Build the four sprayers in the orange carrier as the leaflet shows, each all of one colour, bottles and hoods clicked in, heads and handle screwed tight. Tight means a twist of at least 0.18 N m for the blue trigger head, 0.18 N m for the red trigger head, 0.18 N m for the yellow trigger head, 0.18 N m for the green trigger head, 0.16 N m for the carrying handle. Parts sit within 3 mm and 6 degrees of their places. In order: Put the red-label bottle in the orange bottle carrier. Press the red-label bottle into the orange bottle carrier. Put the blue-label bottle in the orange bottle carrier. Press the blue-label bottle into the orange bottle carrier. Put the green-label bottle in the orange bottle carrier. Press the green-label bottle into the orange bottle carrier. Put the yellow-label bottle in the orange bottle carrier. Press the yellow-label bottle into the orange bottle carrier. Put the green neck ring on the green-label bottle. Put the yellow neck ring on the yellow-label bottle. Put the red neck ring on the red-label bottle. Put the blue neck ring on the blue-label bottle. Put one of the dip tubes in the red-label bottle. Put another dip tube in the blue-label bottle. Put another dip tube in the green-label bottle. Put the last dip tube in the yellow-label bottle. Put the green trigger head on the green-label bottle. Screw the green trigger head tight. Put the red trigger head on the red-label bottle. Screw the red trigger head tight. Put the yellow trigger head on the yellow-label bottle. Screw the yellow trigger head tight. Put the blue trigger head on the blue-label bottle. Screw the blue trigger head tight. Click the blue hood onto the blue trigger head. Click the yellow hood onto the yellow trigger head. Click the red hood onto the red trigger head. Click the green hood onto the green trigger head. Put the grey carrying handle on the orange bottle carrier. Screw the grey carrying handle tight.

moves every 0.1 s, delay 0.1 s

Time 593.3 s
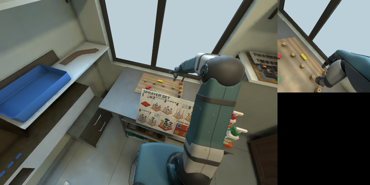C552 R571658409498600503522497598020t515523624i516571625m506543574e556555308

R482535540501502504500
R484538539501502504500
R485540537501502504500
R486541536501502504500
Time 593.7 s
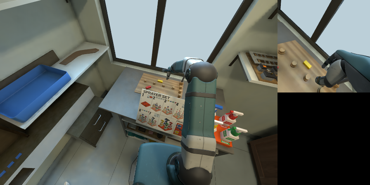C552 R563672426492600503524499597020t515523624i516571625m506543574e554572322

R487541535501502504500
R489539533501502503500
R492533524501502502500
R495526514
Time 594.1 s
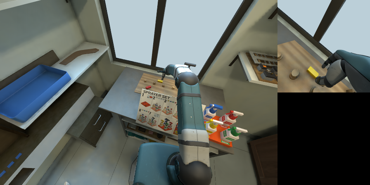C552 R557688441487599503527501596020t515523624i516571625m506543574e552594333

R499515506502501501500
hold
R501501500
R500500500500500500500
